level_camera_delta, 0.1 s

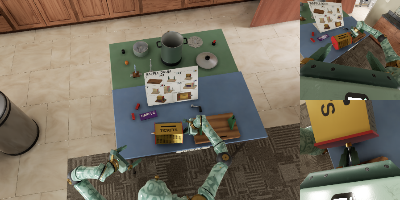R 199 1674 663, -42 91 -1, -3 0 100, 10. L -153 1314 392, 65 48 59, 72 -14 -68, 110. Base. Camera 1758, -3 87 49, 100 4 0

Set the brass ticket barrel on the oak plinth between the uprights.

R499501482500517500490 L500500500500500500500 B500500500
